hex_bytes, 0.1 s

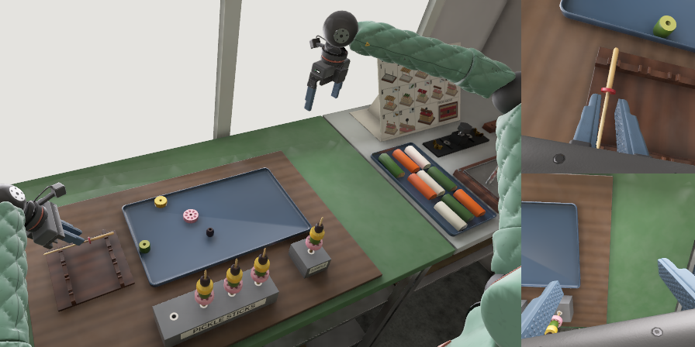R 252 611 1000, 0 100 0, 73 0 69, 110. L -364 869 648, 50 82 27, 49 -1 -87, 18. Base. Camera 1809, 8 67 73, 99 -12 0

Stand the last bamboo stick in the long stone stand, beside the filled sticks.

7FE8048008008008000007CE7FC845800800800D64800800800
